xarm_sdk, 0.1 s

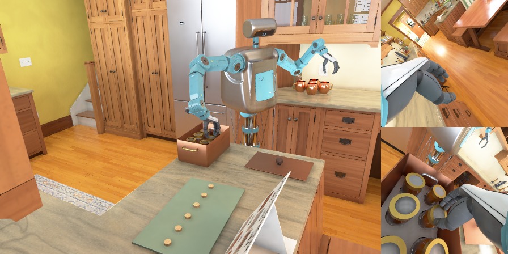R 209 -596 124, 0 -1 -100, 8 100 -1, 33, tips 16 22 124, 23 71 125, 7 69 125. L 325 476 322, 0 0 -100, -99 -15 0, 44, tips 15 -18 124, 24 -76 125, 6 -76 126. Base. Camera 1279 -1594 735, -73 58 -36, 64 77 -5
right.set_servo_cartesian([209.1, -596.4, 123.8, -179.6, 0.0, 175.6])
right.set_gripper_position(294)
right.move_thumb(15.7, 22.0, 124.3)
right.move_index(23.3, 71.0, 125.5)
right.move_middle(6.7, 69.4, 124.9)
left.set_servo_cartesian([325.0, 476.2, 321.8, -180.0, -0.1, -81.6])
left.set_gripper_position(386)
left.move_thumb(15.2, -17.6, 124.2)
left.move_index(24.3, -76.3, 125.5)
left.move_middle(6.0, -76.1, 125.5)
base.move(0.0, 0.0, 0.0)

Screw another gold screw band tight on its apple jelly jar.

right.set_servo_cartesian([208.7, -597.1, 113.8, -180.0, 0.2, 148.6])
right.set_gripper_position(320)
right.move_thumb(14.1, 20.6, 124.9)
right.move_index(23.8, 70.2, 125.1)
right.move_middle(6.6, 72.8, 126.8)
left.set_servo_cartesian([326.0, 474.0, 322.5, -180.0, 0.0, -81.5])
left.set_gripper_position(388)
left.move_thumb(15.3, -17.3, 124.2)
left.move_index(24.2, -76.4, 125.4)
base.move(-0.2, -0.2, 0.0)
